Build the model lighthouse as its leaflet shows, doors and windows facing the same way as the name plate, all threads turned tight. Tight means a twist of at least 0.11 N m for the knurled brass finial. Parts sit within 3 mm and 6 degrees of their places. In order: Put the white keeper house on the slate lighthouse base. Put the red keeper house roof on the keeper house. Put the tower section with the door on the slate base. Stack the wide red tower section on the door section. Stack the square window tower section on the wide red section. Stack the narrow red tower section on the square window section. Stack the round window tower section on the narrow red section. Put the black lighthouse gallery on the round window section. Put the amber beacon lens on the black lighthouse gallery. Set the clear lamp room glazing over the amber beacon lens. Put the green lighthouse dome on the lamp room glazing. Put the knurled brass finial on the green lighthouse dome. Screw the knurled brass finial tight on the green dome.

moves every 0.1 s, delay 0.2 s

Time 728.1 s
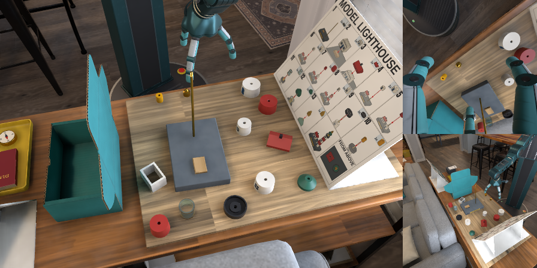C553 R500657432500600500562500421148t500416653i573542653m427542653e486575474

hold
R500500497499502500500
R500500492496505499500
R499498487495509498500
R499496484494512498500
R498492482494515498500
R497490482494517499500
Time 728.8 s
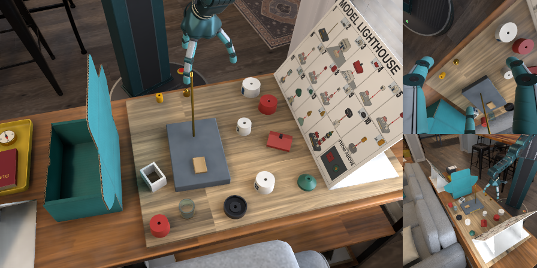C553 R500657428502600494553494416148t500416653i573542653m427542653e485575474

R497487481495517499500
R498484482496517499500
R497482483497518499500
R496481484497518499500
R495480484497518499500
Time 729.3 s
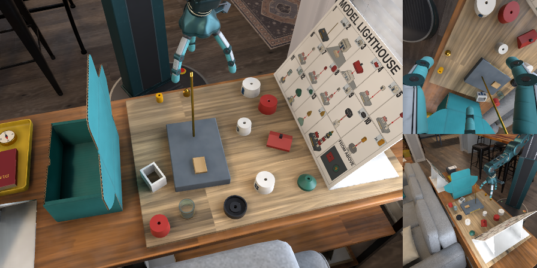C553 R498650418500599484524485404148t500416653i573542653m427542653e482570469

R495480485498518499500
R496479485498518499500
R496479485498518499500
R495478485498518499500
R495477486499518498500
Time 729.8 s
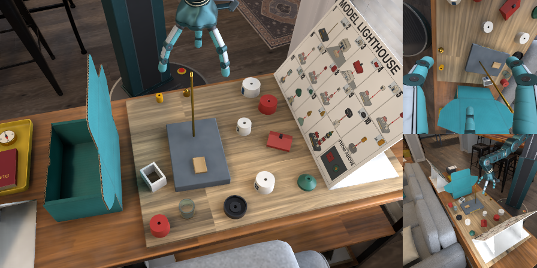C553 R496639409495598481490480402148t500416653i573542653m427542653e479565465

R494476487499518498500
R494476487499518498500
R494477487499518498500
R494478488499517499500
R495480489499515499500
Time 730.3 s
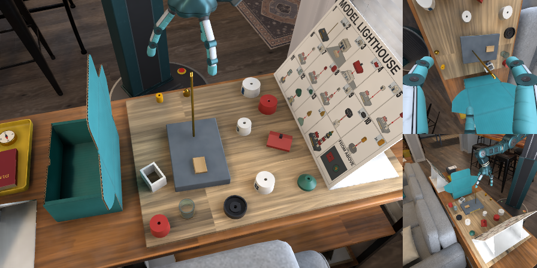C553 R493626401492598481457479412148t500416653i573542653m427542653e476558461

R496482491499513499500
R496485493499510499500
R497489494499508499500
R498492496499506499500
hold
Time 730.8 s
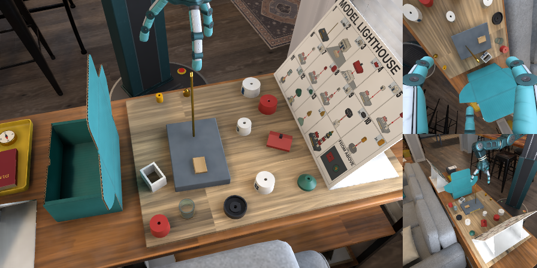C553 R490616396489598482436479426148t500416653i573542653m427542653e473553459

hold
hold
B503500505
B512500516
B525501532
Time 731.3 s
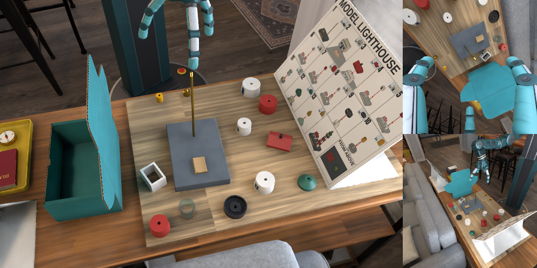C553 R490615396489598482433479429148t500416653i573542653m427542653e472553459

R505502498 B536501547
B545502558
B551503566
R504501500 B554504571
B553503569
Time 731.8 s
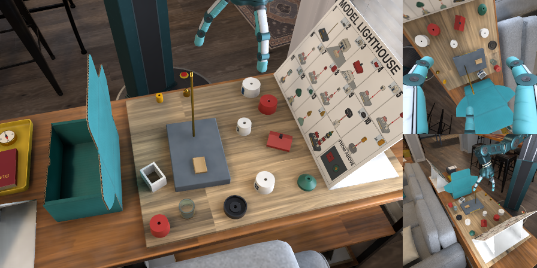C553 R526615392492598480445479419148t500416653i573542653m427542653e495554452

R499498503500499500500 B549503563
B543502555
B534502544
R497499500 B523501530
B511501514
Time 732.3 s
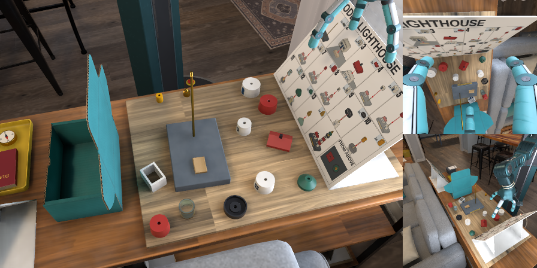C553 R582615397497598479467479408148t500416653i573542653m427542653e538553448

R494497500500501499500 B506501510
R494497500 B511501523
R499499501 B519501542
B524502551
R510505500 B524502549
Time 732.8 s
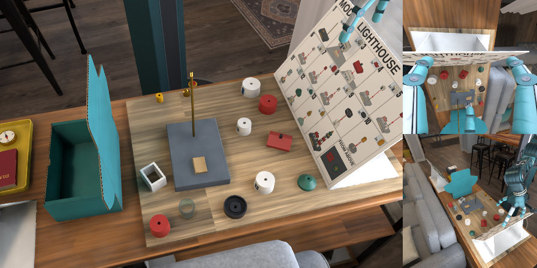C553 R597614403500598479474480406148t500416653i573542653m427542653e551553449

B519501535
B509501516
R490495499
hold
hold
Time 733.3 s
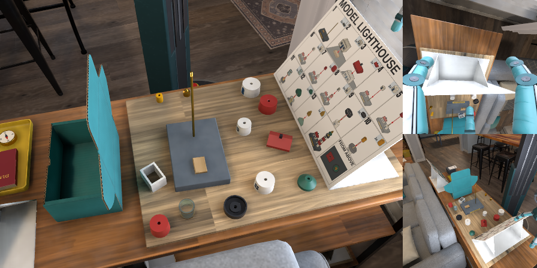C553 R624616416500598479487479403148t500416653i573542653m427542653e571552457

hold
hold
hold
hold
hold
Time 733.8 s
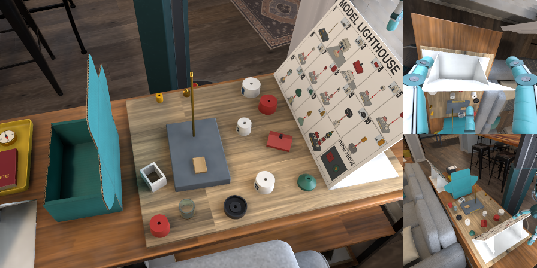C553 R621615415501598479487479403148t500416653i573542653m427542653e571553456

hold
R492499493500504500500t500502500i499499500m501499500 B500500500
R485500485501509501500t500507500i494497500m506496500
R477499478502513501500t500512500i490494500m510494500
R470497473501516500500t500511500i490494500m510494500
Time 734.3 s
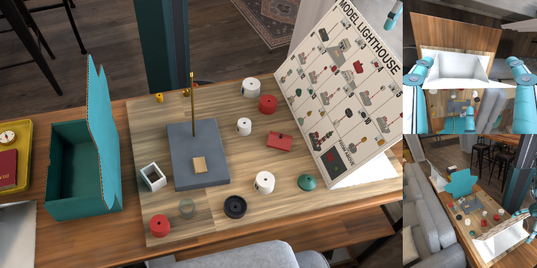C553 R619615414501598479483479404148t500417653i572542653m428542653e570553456

R463496470501518499500t500508500i491495500m509495500
R460497470501518499500t500505500i491495500m509495500
R460498470501519500500t500505500i491495500m509495500
R461499472500519500500t500506500i491495500m509495500
R460500473499519500500t500507500i491495500m509495500
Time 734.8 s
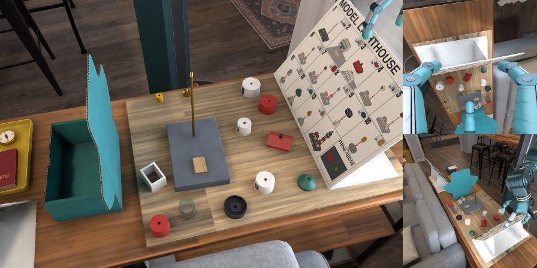C553 R601613398495598482454482413117t500431653i557533653m443533653e559556448

R457502474499519500500t500508500i490494500m510494500
R456503474499519500500t500508500i490494500m510494500
R456504476499519500500t500508500i490494500m510494500
R456504477498519500500t500508500i490494500m510494500
R456504479498519500500t500508500i489494500m511494500
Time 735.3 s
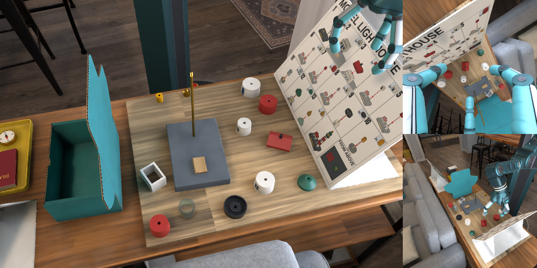C553 R578614384489598485426482436088t500443653i543525653m457525653e546560442

R456503480497519499500t500509500i495497500m505497500
R455503481497519499500t500512500i495497500m505497500
R454503482497519499500t500512500i497498500
R454503483496519500500t500503499i495497499m505497499
R455504485496519500500t500511497i483490494m516490494
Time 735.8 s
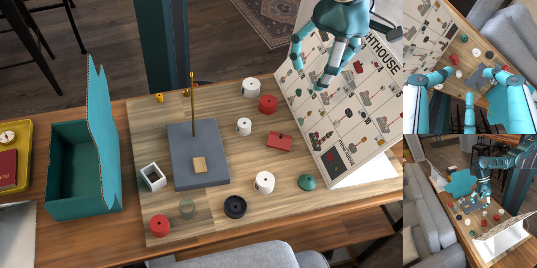C553 R553616372485598485407481467062t500457653i532519653m468519653e531564439

R455503486496519499500t500504500i499500500m501500500
R454502487496518499500t500509499i493496498m507496498
R454502488496518499500t500499501i508505502m492504502
R453502489495518499500
R453502490495519499500
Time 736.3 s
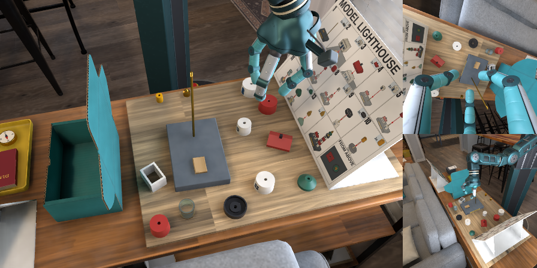C553 R528618364482597485402482503041t500468652i524514651m476514651e518568439

R454502492495519498500i503502501m497502501
R454502493495518498500
R454503496495518499500
R454504498495518499500
R455505501495519498500
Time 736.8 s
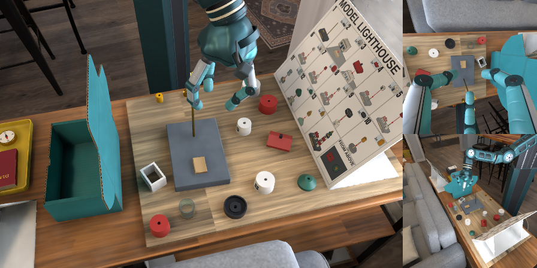C553 R503619359480596483408487538052t500466652i530517652m470517652e506571440

R456506504495519498500
R457508507496518498500
R460509508497517498500
R465508508497515498500
R471507508497513498500
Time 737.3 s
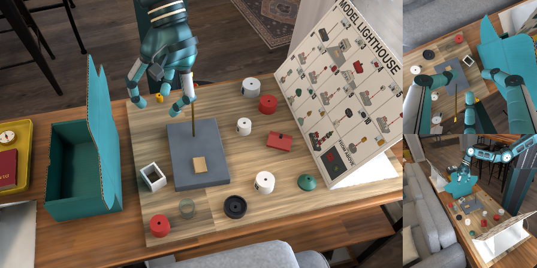C553 R478622361478596483427495568053t500466652i530517652m470517652e496575445

R477505507498510499500
R483504506499507499500
R490503503499504500500
R497501501
hold
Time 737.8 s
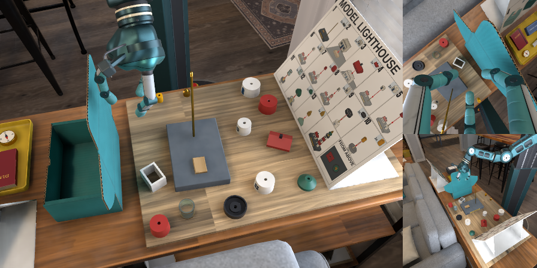C553 R465625364478596484441500581053t500466652i530517652m470517652e490579449

hold
hold
R500502500
R500507500e500507500
R500513500e500514500
R500518500e500519500
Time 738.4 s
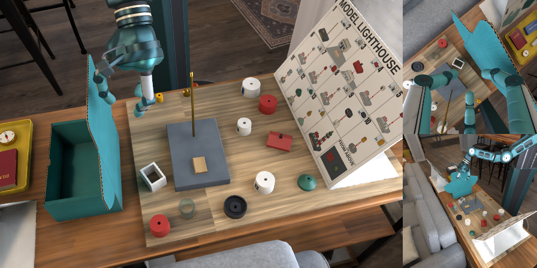C553 R465626364477596484442500581053t500466652i530517652m470517652e490579450

R500522500e500520500
R500525500e500520500
R500523501e500520500
R500520501e500519500
R500518500e500518500
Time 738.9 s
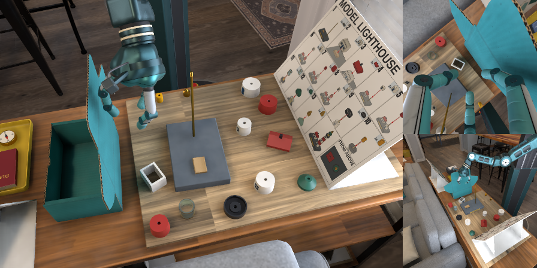C553 R465637364477596484442500581053t500466652i530517652m470517652e490588450

R500517500e500518499
R500517500e500519499
R500519500e500520500
R500519500e500520499
R500520500e500520500
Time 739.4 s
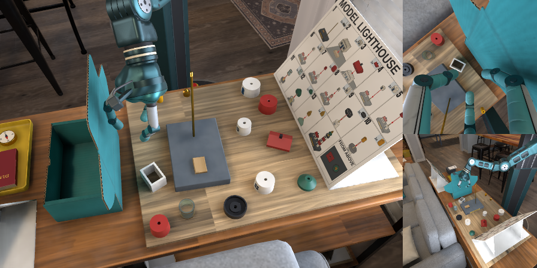C553 R465647365477596484442500581053t500466652i530517652m470517652e490599450

R500519500e500520500
R500520501e500520500
R500519500e500519500
R500519500e500519499
R500518500e500519499
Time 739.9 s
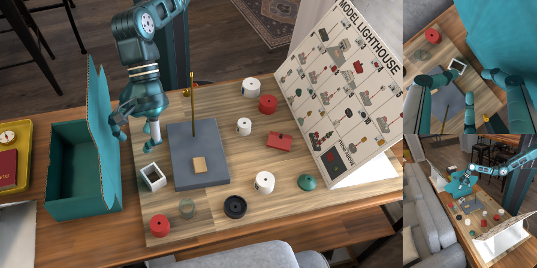C553 R465658365477596484442500581053t500466652i530517652m470517652e490610450

R500519500e500520500
R500519500e500520500
R500519500e500520500
R500519500e500520500
R500518501e500520500
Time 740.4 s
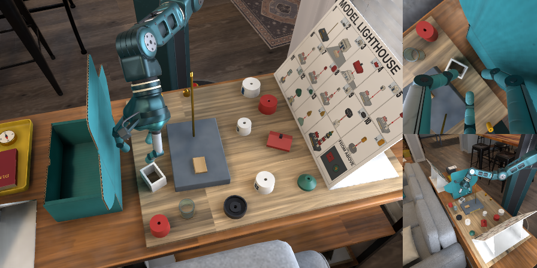C553 R465668364477596484442500581053t500466652i530517652m470517652e490620450

R500513501e500519499
R500508500e500512499
hold
hold
hold
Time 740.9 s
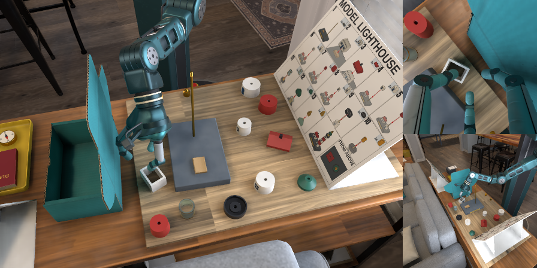C553 R465676365477596484442500581053t500466652i530517652m470517652e490630450

hold
Rt500492500i495497500m505497500
Rt500472501i490494500m510494500
Ri490494500m510494500
Rt500477499i492496500
Rt500485499m504498500
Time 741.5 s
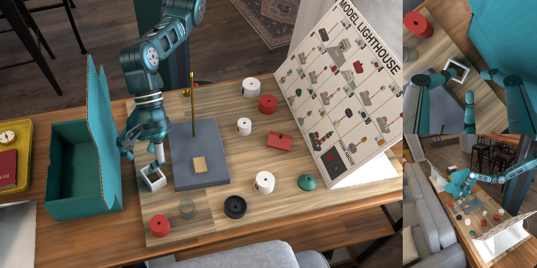C553 R465677364477596484442500581053t500456653i526515653m474515653e490630450

hold
hold
Rt500498500
hold
hold
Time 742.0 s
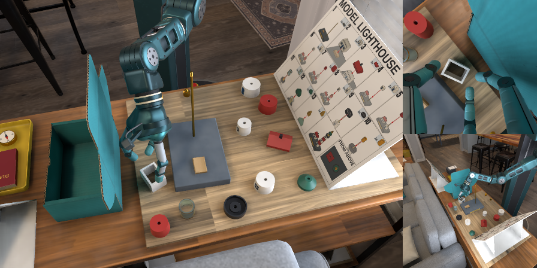C553 R465677364477596484442500581060t500429653i519511653m481511653e490630450

R502508500500500499500t500497500
R503517499
R502521499
R501519499t500499500
R501516499
R501512499
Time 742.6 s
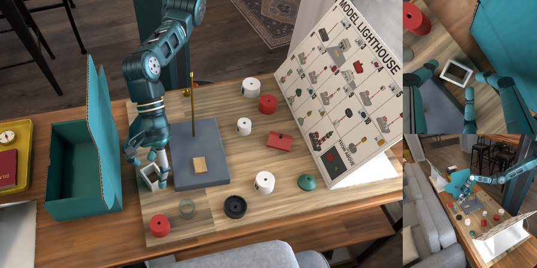C553 R465682364478596484442500581062t500426653i519511653m481511653e490630450

R502507499
R502503498
hold
hold
hold
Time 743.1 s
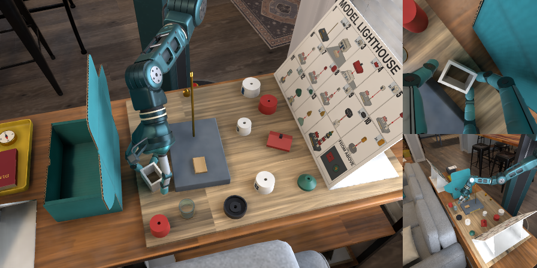C553 R466688363478596484442500581062t500425653i519511653m481511653e490630449

Rt500510502i497499501m503499501
hold
Rt500509501
Rt500506500i496498499m504498499
Rt500505500i496498499m504498499
Rt500505500i496498499m504498499
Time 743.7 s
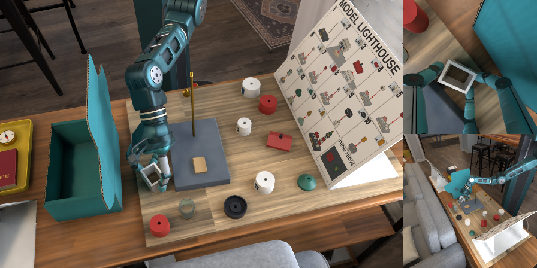C553 R466688363478596484442500581052t500435654i517510654m483510654e490630449

Rt500505499i497498499m504498499
Ri496498499m504498499
Rt500506500
Rt500509500i496498499m504497499
Rt500511500i496498499m504497498
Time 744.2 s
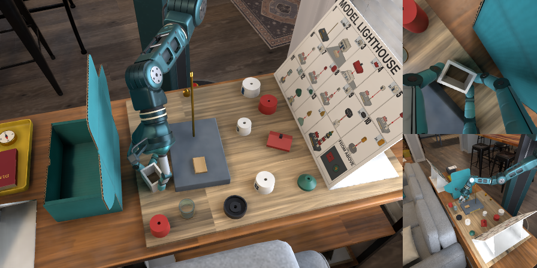C553 R466688363478596484442500581045t500438653i513508653m487508653e490630449

Rt500511500i496498498m505497498
R500498500t500511500i495497498
R500488500
R502476500501500500500
R511466499502504499500
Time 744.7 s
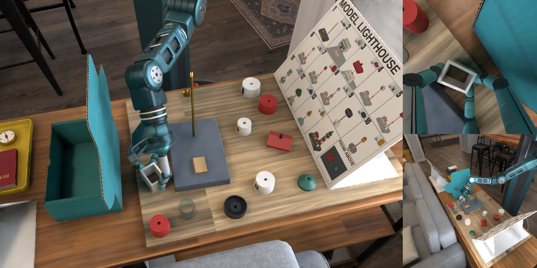C553 R466687363478596484442500581043t500439653i512507653m487507653e490630449

R523462497502509499500
R535463498503513500500
R542468501503516501500
R546481506501518501500
R545495511499518501500
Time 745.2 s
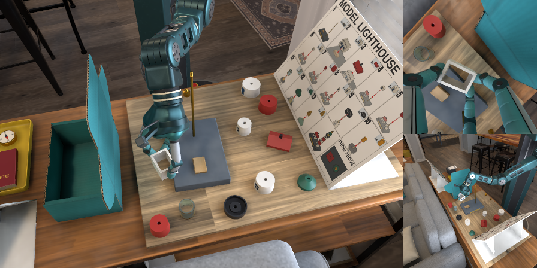C553 R477669363477597490454498589043t500439653i512507653m487507653e495629447

R538506516498515501500
R528512517498512501500
R516517513499508500500
R507518506500504500500
R501512502
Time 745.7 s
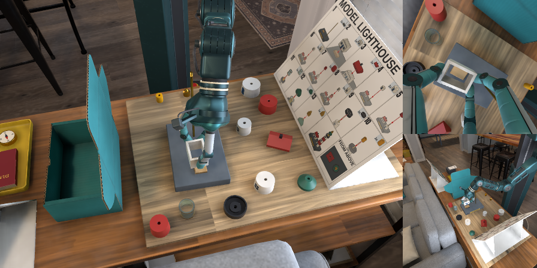C553 R496668369473596495479500598043t500439653i512507653m487507653e510636451

R500504500
R500500500
hold
R500501500
R500508500501501500500
R501515500502502500500
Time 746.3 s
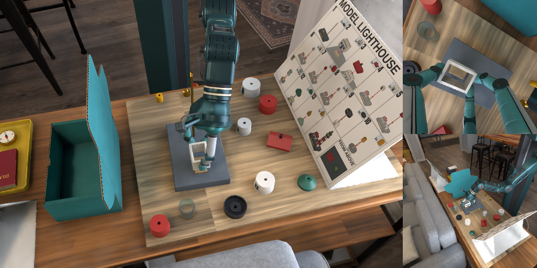C553 R498673371473596496482500598043t500439653i512507653m487507653e511639454

R501511500
hold
hold
R500500501
hold
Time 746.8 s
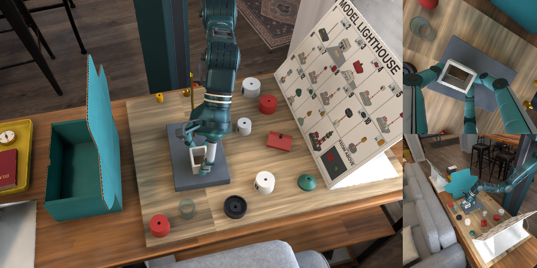C553 R498678371473596498484498599043t500439653i512507653m487507653e512638453

R500501500
R500502500
R500503500
R500504500
R500505500
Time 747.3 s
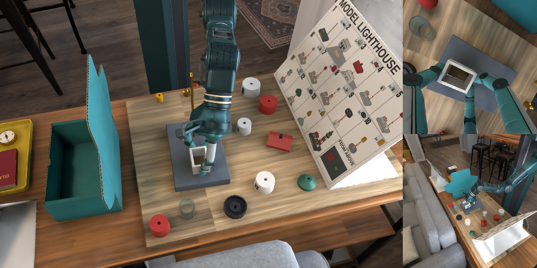C553 R498678371473596498484498599043t500439653i512507653m487507653e511639454

R500505500
R500504500
R500504500
hold
hold
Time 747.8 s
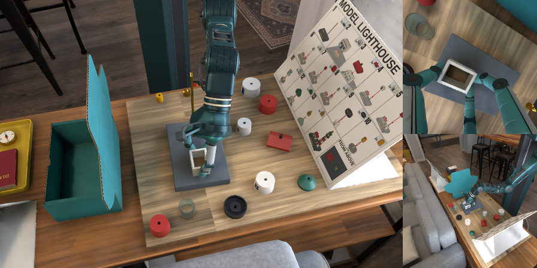C553 R498681371473596498484498599043t500439653i512507653m487507653e511639454

hold
Rt500491499i503501500m497501500
hold
Rt500491499
Rt500494499i503501500m497501500
R500500500t500497500i503502500m497501500
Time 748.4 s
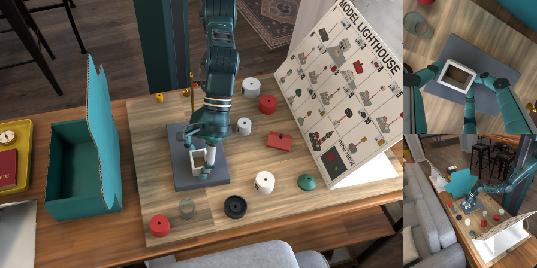C553 R498681371473596498484498599051t500432652i514508653m485508653e511639454

hold
Ri502501500m497501500
Rt500499501
hold
Rt500498500i501501499
Rt500498499m500500499
Rt500498500
R500498500t500502500
R500488501
